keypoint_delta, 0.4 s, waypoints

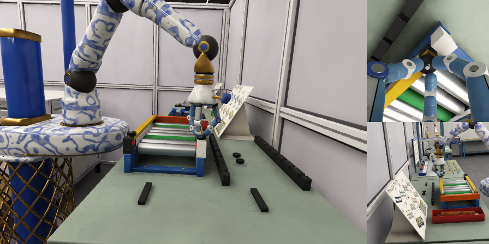R 63 161 666, 0 100 0, -99 0 -16, 16, tips 0 -15 143, 15 7 144, -12 12 144. Base. Camera 286, 1 19 98, 100 -4 0

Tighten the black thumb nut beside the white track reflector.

R502503500532499505467499493t500480504i513510502m482504503 B500500500
